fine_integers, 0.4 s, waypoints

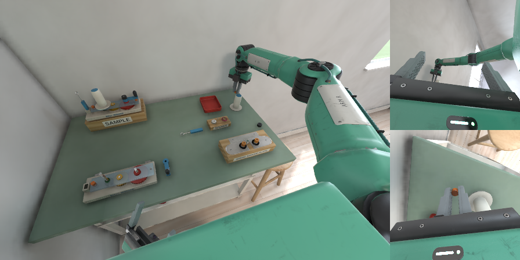R 773 -471 55, 1 0 -100, -87 -50 -1, 13. L 239 54 97, 48 -52 70, -80 -59 11, 110. Base. Head -17 48. Camera 129 -25 545, 64 -19 -75, -29 -96 0
77266,-47149,5524,-27135,15678,-73,1298,23865,5400,9693,9042,-3189,20305,11000,0,0,0,-2956,8384

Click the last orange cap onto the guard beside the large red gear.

74638,-43192,11821,-27146,15681,-61,0,23874,5415,9685,9045,-3181,20303,11000,1,-6,1,-2933,8386
